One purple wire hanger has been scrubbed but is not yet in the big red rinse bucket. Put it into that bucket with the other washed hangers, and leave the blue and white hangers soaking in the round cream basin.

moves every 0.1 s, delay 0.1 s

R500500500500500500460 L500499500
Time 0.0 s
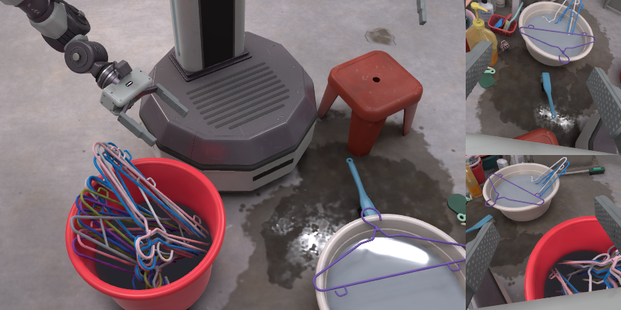C554 R474702414577535446449483416104e397621443 L636692490501547412400498498104e628598571

R504500499503501499460
R510499498508503497460
R521499494516507494460
R534499491526511491460
R544499488533514489460
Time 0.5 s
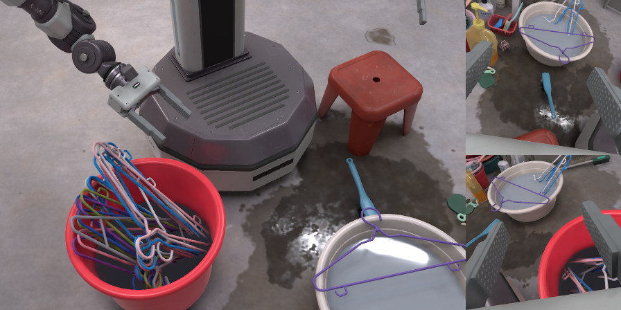C554 R480702413575539447443499418074e397621442 L636692490501547412400498498104e628598571

R549499487536516489460
R552499488537517490466
R554498487537517491500
R555497487537518492500
R558498486537520493500
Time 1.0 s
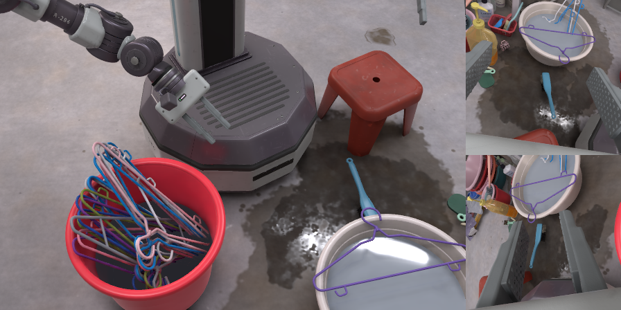C554 R506702406570557456428553455029e404625434 L637692490501547412400498498104e628598571

R561498486536521495500
R562498486534522498500
R562496484532523500500
R561497484528523501500
R560497484524523503500
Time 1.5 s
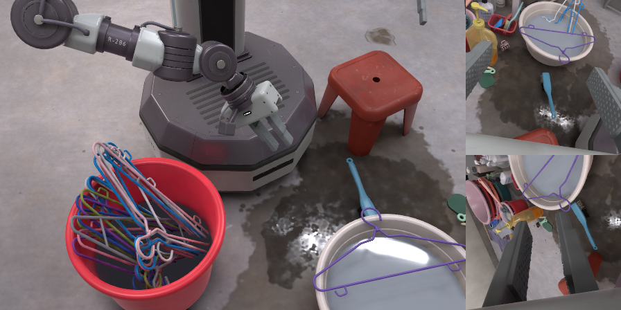C554 R538701398559575470428566521026e427635419 L637692490501547412400498498104e628598571

R561497484520524504500
R560495483516524504500
R557496484512523503500
R547496486507519503500
R532498491503514502500
